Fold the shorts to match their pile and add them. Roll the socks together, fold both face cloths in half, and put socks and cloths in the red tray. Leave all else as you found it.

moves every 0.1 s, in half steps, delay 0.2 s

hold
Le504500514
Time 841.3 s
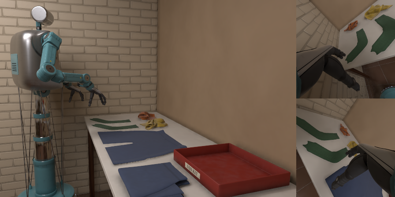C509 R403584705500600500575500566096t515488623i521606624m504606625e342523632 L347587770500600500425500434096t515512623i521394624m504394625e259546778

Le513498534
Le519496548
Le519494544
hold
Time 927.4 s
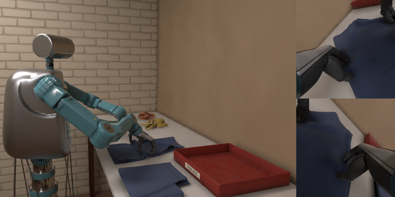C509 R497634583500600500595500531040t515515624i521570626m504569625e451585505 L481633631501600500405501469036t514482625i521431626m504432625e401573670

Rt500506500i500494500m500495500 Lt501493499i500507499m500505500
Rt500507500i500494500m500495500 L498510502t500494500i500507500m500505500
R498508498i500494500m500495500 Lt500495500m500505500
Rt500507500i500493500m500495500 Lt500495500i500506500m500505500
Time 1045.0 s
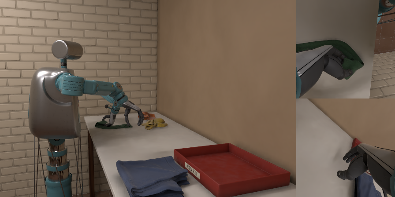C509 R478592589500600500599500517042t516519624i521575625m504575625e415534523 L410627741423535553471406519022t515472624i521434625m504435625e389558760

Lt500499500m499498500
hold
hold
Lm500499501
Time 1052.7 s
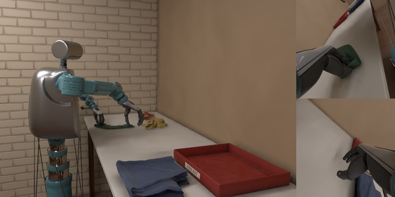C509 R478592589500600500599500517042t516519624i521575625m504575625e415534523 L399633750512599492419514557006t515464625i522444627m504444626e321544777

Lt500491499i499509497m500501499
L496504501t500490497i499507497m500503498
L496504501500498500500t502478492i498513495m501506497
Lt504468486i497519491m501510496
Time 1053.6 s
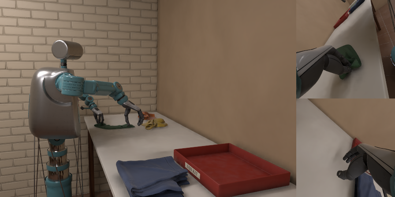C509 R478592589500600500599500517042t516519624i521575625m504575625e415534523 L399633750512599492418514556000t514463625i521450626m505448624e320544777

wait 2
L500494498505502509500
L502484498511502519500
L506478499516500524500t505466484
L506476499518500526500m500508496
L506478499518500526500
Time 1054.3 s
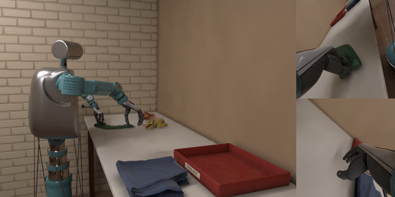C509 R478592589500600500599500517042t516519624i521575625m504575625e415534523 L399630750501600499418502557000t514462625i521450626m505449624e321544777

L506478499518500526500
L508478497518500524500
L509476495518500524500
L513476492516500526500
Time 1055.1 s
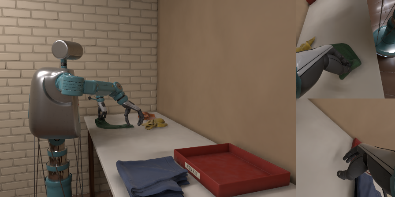C509 R478592589500600500599500517042t516519624i521575625m504575625e415534523 L402620749466591524426458552000t514462625i521450626m504449624e338547780

L518494487518500526500
L518500487516500524500
L518502487516500524500e577504485
L520504485518500526500
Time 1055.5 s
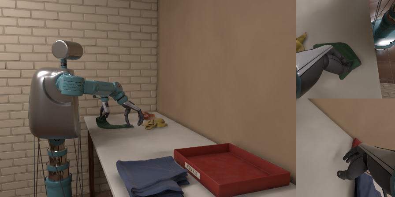C509 R478592589500600500599500517042t516519624i521575625m504575625e415534523 L405618746450579534435439546000t513462625i521450626m504449624e354550778

L524504482518500526500
L526504482518500524500
L524504484518500524500
L524506484516500524500
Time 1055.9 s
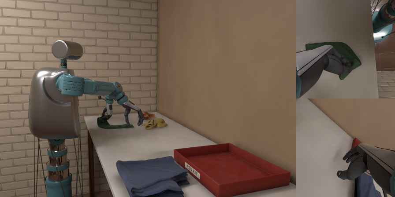C509 R478592589500600500599500517042t516519624i521575625m504575625e415534523 L410618743435562545449421535000t513462625i521450625m504449624e372552772

L524506482516500524500
L522510485515502520500
L522512485513502516500
L520518485510500513500
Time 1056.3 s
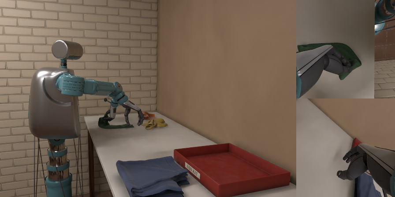C509 R478592589500600500599500517042t516519624i521575625m504575625e415534523 L414619740426545551463411526000t513462625i521450625m504449624e385555763

L518526485510500513500
L518534487508500513500
L518536487508500513500
L513524492505500507500
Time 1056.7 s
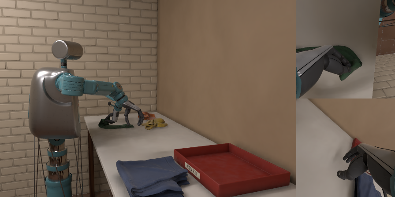C509 R478592589500600500599500517042t516519624i521575625m504575625e415534523 L418625737422533553473406519000t513462625i521450625m504449624e394559754

L506510497
hold
hold
hold
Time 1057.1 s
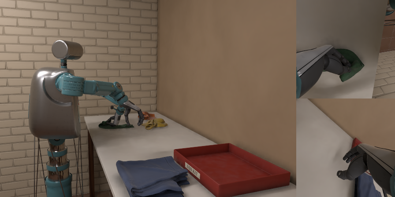C509 R478592589500600500599500517042t516519624i521575625m504575625e415534523 L419627736421531554475405518000t513462625i521450625m504449624e397561750

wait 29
Lt505468485i497520490m500507496
L502498498t504479491i499510495m500501498
L502496498500502498500t502498497i499494499m500492500
L504496497499502496500t502509499i499492499m500487501
L504498499499500496500t502511500i499485500m500488502
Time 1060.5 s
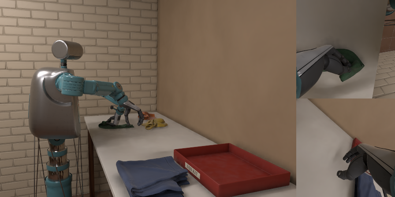C509 R478592589500600500599500517042t516519624i521575625m504575625e415534523 L420627736422532554474405518000t513461624i522449625m504447624e397561750

L502498500t502512501i499486500
L500498500498500498500t500504501i500493501
Li500499500m501500500
L500500500m500501500
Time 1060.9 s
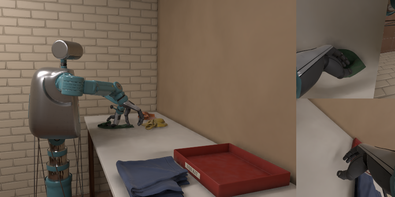C509 R478592589500600500599500517042t516519624i521575625m504575625e415534523 L420626736423533554472406519022t516472624i521434625m504435626e396561751

hold
hold
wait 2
L518492487497500494500t500502500i500498501m500497500
L535484475492500487500t500508500i500493501m500491500
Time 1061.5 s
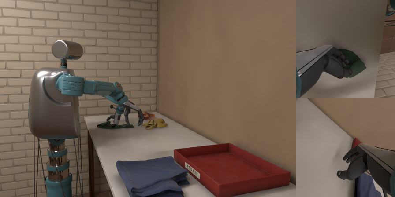C509 R478592589500600500599500517042t516519624i521575625m504575625e415534523 L420626736423534554472406519021t515471625i521435625m504436626e396561751

L531478477487498484500t500512500i500489500m500488500
L516478487487498482500m500490500
L504476499485500478500
L498472502482500474500i500498500
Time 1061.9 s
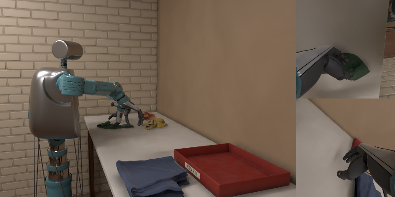C509 R478592589500600500599500517042t516519624i521575625m504575625e415534523 L426623732427546550462411526041t515481625i521425625m504425626e396558752

L495470505482500472500e455476551
L493470505482500472500e451476550
L493472505482500474500
L493474505482500474500
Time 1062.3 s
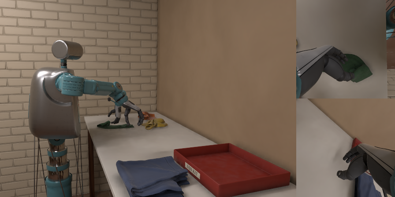C509 R478592589500600500599500517042t516519624i521575625m504575625e415534523 L425617732439566543445425537045t515483625i521424625m504423626e387554763

L491478505480500475500
L489482508480500475500
L489488508482500474500
L489494508482498474500
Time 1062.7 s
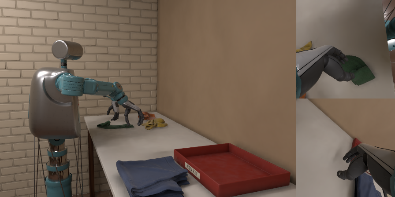C509 R478592589500600500599500517042t516519624i521575625m504575625e415534523 L424613733453582533433443547045t515483625i521423625m504423626e374552771

L487498508480498475500
L485498510480500475500
L482498513482500474500
L478500515482500472500
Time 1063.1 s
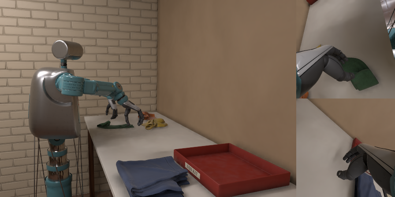C509 R478592589500600500599500517042t516519624i521575625m504575625e415534523 L422612734472594519422466553045t515483625i521423625m504423626e359552777

L476500518482500472500
L474500518482500474500
L474500518482500474500
L472500518480500475500
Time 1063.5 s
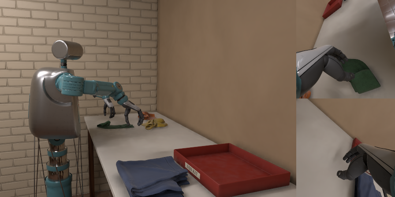C509 R478592589500600500599500517042t516519624i521575625m504575625e414534523 L418613737489599508418487556045t515483625i521423625m504423626e341549779

L471500521480500473500
L471500521482500474500
L482500513489500483500
hold
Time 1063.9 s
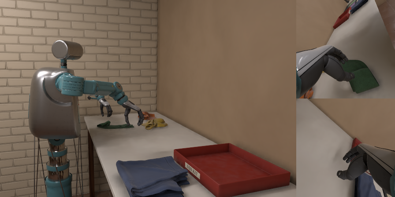C509 R478592589500600500599500517042t516519624i521575625m504575625e415534523 L412612741510599493418513556045t515483625i521423625m504423626e325544778

hold
hold
L489508510498506500500t500495500i500503500m500503500
L480518517497510496500t500494500i500505500m500506500
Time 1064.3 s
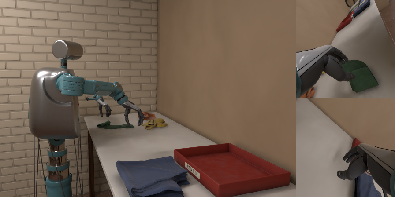C509 R478592589500600500599500517042t516519624i521575625m504575625e415534523 L412612741511599492418514556045t515483625i521423625m504423626e324543778

L477524520497512494500t500495499i500502499m500502499
L478526517497512496500t501488498i500507499m500504499
L482526515495514497500t500499500i500501500m500502500
L484528513495514497500
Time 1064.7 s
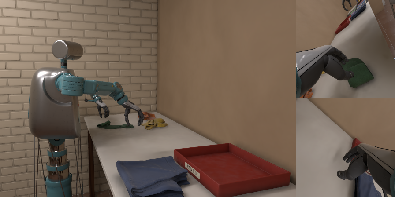C509 R478592589500600500599500517042t516519624i521575625m504575625e415534523 L408617745513598489424517562034t515476624i521428625m504427625e321543778

L490528512497510496500
L491530509
L493532505
L495534505
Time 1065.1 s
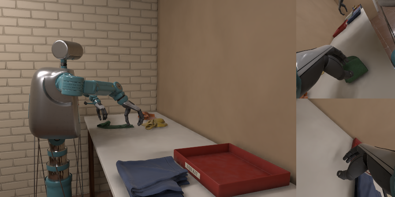C509 R478592589500600500599500517042t516519624i521575625m504575625e415534523 L405623747515598486429520567033t515477625i521429625m504429625e322545778

L497534505
L496534503
L498522500
hold
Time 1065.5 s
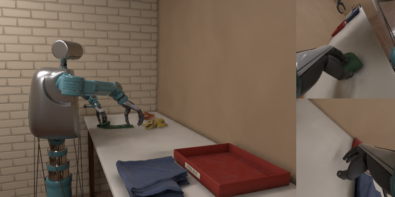C509 R478592589500600500599500517042t516519624i521575625m504575625e415534523 L404630748515598486429520567033t515477625i521428625m504429625e324547778

hold
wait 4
L500502500
L500504500
L500504500
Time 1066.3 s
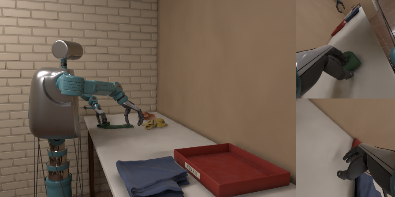C509 R478592589500600500599500517042t516519624i521575625m504575625e415534523 L404631748515598486429520567033t515477625i521428625m504429625e324548778

L502504500
L502506500
hold
L500504500i500501500
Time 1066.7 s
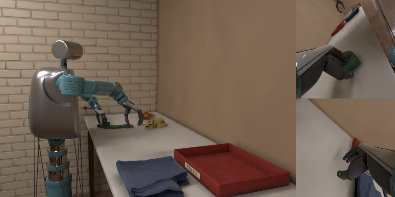C509 R478592589500600500599500517042t516519624i521575625m504575625e415534523 L404632748515598486429520567033t515477625i521428625m504429625e325549778

Lm500499500
hold
hold
Lt500494500i500505500m500505500
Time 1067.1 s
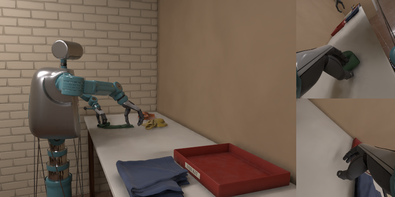C509 R478592589500600500599500517042t516519624i521575625m504575625e415534523 L404633748515598486429520567034t515477625i521429625m504429625e325549778

hold
Lt500494500i500505500m500505500
L500502500t500494500i500505500m500505500
Li500505500m500505500
Lt500495500i500506500m500505500
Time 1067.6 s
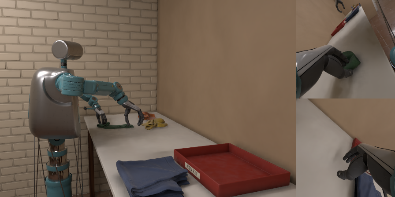C509 R478592589500600500599500517042t516519624i521575625m504575625e415534523 L405633748515598486429520567020t515470625i521434626m504435625e325549778

L500504500t500494500i500506500m500505500
Li500506500m500506500
L498504500t500494499i500507499m500506499
Lt500493499i500508499m500507499
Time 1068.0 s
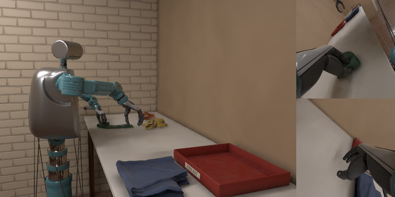C509 R478592589500600500599500517042t516519624i521575625m504575625e415534523 L405632747515598486429521567012t515465625i521438626m504438626e325549778

Li500508499m500506499
Lt500494500m500506500
Lt500497499i500504499m500502499
Lt501485495i499511496m501506497
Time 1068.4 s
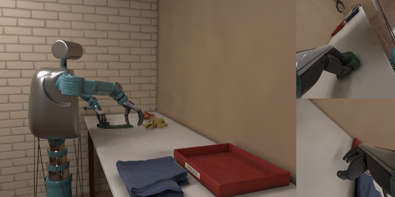C509 R478592589500600500599500517042t516519624i521575625m504575625e415534523 L405632747515598486429521567005t515463625i521443626m504443626e325549778

Lt502474489i498518492m501510495
L498504502t503467485i498523490m501512495
hold
hold
hold
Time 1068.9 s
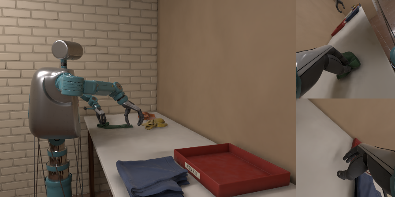C509 R478592589500600500599500517042t516519624i521575625m504575625e415534523 L405632748515598486429521567000t515460625i521445626m504446625e325549778

Lm500510495
hold
Li499523489
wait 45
L500494498507502507500
L502482498512502512500
L504476497515500516500t504469485
L503474495517500518500
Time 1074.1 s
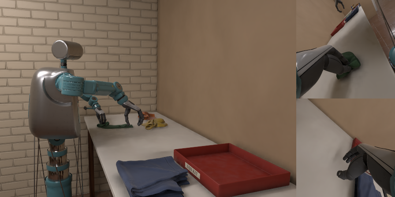C509 R478592589500600500599500517042t516519624i521575625m504575625e415534523 L404631747512599489429516568000t515460625i520445626m504447625e325548778

L505476495517500518500
L505478495517498518500
L507480495517494518500
L509482495517492520500
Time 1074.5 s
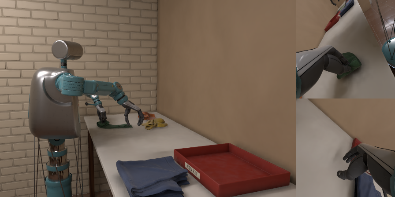C509 R478592589500600500599500517042t516519624i521575625m504575625e415534523 L405626747499600500428499569000t515460625i520445626m504447624e327547779

L513484492517492520500
L513486492517492518500
L510492497512496512500
hold
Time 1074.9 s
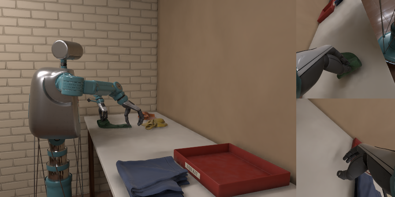C509 R478592589500600500599500517042t516519624i521575625m504575625e415534523 L406622746485598513426480564000t515460625i520445626m504447624e334548779

L500500500500500500500
hold
hold
L504494497505494509500
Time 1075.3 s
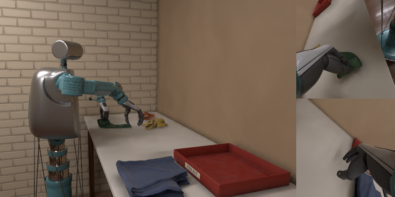C509 R478592589500600500599500517042t516519624i521575625m504575625e415534523 L407622746481597516426476562000t515460625i520445626m504448624e335549779

L508488497511488519500
L512484496515486520500
L512486496515486520500
L512488496515488522500
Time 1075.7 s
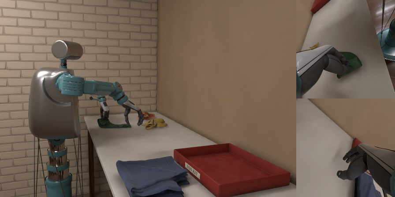C509 R478592589500600500599500517042t516519624i521575625m504575625e415534523 L408619746471593521425464555000t515460625i520445626m504448624e342550779

L512490496515488522500
L514494496513486520500
L514498498511484521500
L516500498509484521500e555500488
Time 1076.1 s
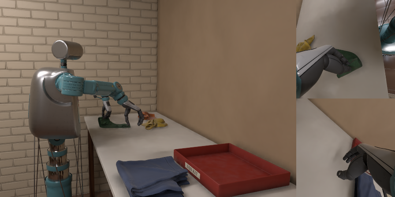C509 R478592589500600500599500517042t516519624i521575625m504575625e415534523 L410617745454585526427447543000t514460625i520445626m504448624e353552778

L518500497509482521500
L518500497507482521500
L518500497507482519500
L520500499507482519500
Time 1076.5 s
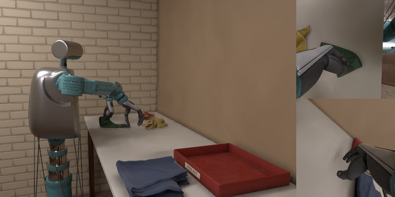C509 R478592589500600500599500517042t516519624i521575625m504575625e415534523 L412617745440576525431435531000t514460625i520445626m504448624e364552775

L522502499507480519500
L522502499507480519500
L522502499507482519500
L522502499507482519500
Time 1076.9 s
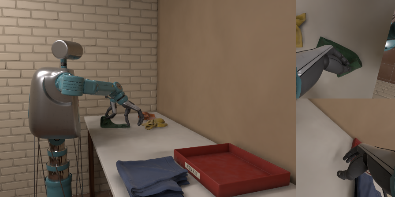C509 R478592589500600500599500517042t516519624i521575625m504575625e415534523 L416616744427565519437424519000t514460625i520446626m504448624e374554770

L522502501507482519500
L522504501505480519500
L520506501503478518500
L521510503500478516500
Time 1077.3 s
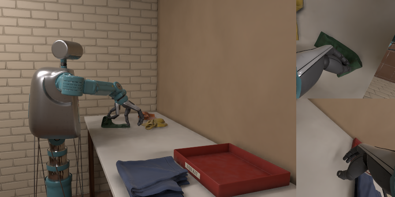C509 R478592589500600500599500517042t516519624i521575625m504575625e415534523 L420616744416553510447415507000t514460625i520446626m504448624e384555764

L521516503500478516500
L523522503500478516500
L523524505500476516500
L525526506500476514500
